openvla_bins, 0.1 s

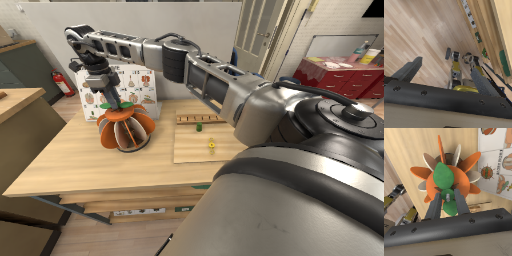R -300 -99 504, 0 71 71, -9 -71 70, 29. L -345 220 71, 0 71 71, 67 -53 52, 110. Base. Head -48 45. Camera 507, 0 -71 -71

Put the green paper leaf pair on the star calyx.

128 128 128 128 128 128 1 128 128 128 128 128 128 255 128 128 128 128 128
